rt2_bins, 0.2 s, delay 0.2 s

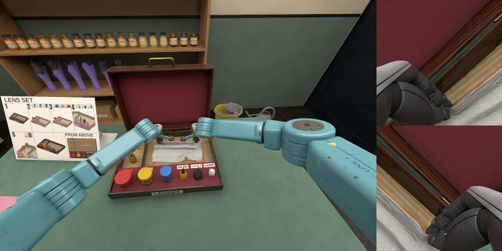R 619 -88 51, 6 0 -100, 100 0 6, 0, tips 14 41 122, 22 50 125, 8 52 127. L 629 94 49, 7 0 -100, -100 0 -7, 0, tips 13 -43 123, 22 -51 126, 4 -55 123. Base. Head -5 42. Camera 131 -7 595, 74 -6 -67, -9 -100 0

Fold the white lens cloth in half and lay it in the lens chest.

0 131 128 125 128 126 128 255 128 128 128 128 128 128 128 128 128 131 128 125 128 125 128 255 128 128 128 128 128 128 128 128 128 128 128 128 128 128
